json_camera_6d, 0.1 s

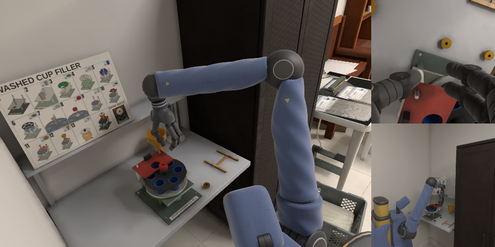R -79 89 1099, 15 88 45, 84 12 -52, 32, tips 0 -28 176, 15 26 178, -15 27 178. Base. Camera 838, -10 -84 -54
{"arm": {"position": [-0.079, 0.089, 1.099], "rotation": [0.516, -0.460, 0.723, 0.843, 0.120, -0.525], "gripper": 0.032, "thumb": [0.000, -0.028, 0.176], "index": [0.015, 0.026, 0.178], "middle": [-0.015, 0.027, 0.178]}, "base": [0.000, 0.000, 0.000]}

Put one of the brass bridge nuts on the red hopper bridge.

{"arm": {"position": [-0.046, 0.117, 1.122], "rotation": [0.460, -0.487, 0.743, 0.878, 0.124, -0.462], "gripper": 0.032, "thumb": [0.000, -0.027, 0.176], "index": [0.015, 0.026, 0.177], "middle": [-0.015, 0.027, 0.178]}, "base": [0.000, 0.000, 0.000]}
